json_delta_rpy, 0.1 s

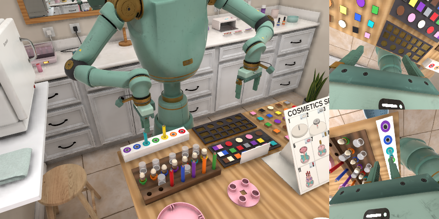R 286 -334 147, 0 0 -100, -99 17 0, 26. L 376 162 171, -1 0 -100, 0 -100 0, 110. Base. Camera 951 -650 713, -71 44 -55, 56 83 -6

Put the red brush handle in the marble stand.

{"right": {"position": {"x": 23.7, "y": -3.2, "z": 2.4}, "rotation": {"roll": 0.0, "pitch": 0.1, "yaw": -0.2}}}
